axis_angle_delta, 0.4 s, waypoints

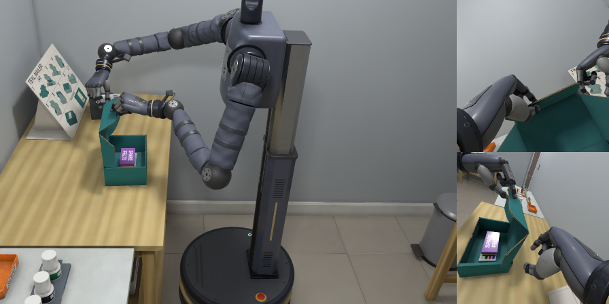R 575 -155 998, -14 32 -94, 41 88 24, 19, tips 15 23 124, 15 70 126, 6 43 74, -10 40 66, -21 39 59. L 511 13 1061, 76 -22 -62, -64 -3 -77, 0, tips 15 -36 124, 17 -53 125, 6 -45 63, -10 -43 56, -22 -42 51. Base. Camera 287 1528 1880, -11 -83 -54, -99 9 7

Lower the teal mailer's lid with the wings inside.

right position: 0.1 0.0 0.0; gripper: 1.8; thumb: 0.0 0.0 0.0; index: 0.0 0.0 0.0; middle: 0.0 0.0 0.1; ring: 0.0 0.0 0.1; little: -0.1 0.0 0.1
left position: 0.0 0.0 0.0; gripper: 2.0; thumb: 0.0 1.3 0.0; index: -0.2 -1.9 0.0; middle: 0.0 0.1 0.7; ring: 0.0 0.1 0.5; little: 0.0 0.2 0.4
base: 0.0 0.0 0.0
